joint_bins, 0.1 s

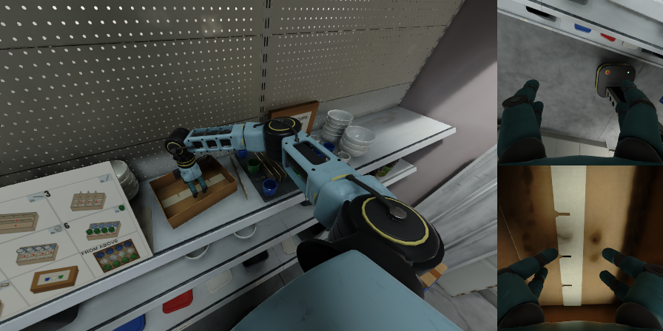R joints 85 32 -96 73 -92 81 47, 561 -177 30, 0 0 -100, -100 9 0, 57, tips 19 -36 121, 19 37 121, -19 36 121, -19 -60 131. L joints 128 104 -120 120 -93 101 -71, 342 441 124, 0 0 -100, 0 -100 0, 112, tips 19 66 131, 19 -66 131, -19 -66 131, -19 66 131. Torso joints 788. Base. Head -42 43. Camera 115 -54 544, 54 -49 -69, -67 -74 0

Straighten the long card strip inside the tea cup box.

128 125 129 122 129 129 126 85 128 127 135 128 124 134 128 124 134 128 147 130 128 128 128 128 128 128 128 255 128 128 128 128 128 128 128 128 128 128 128 128 128 128 128 128 128 128
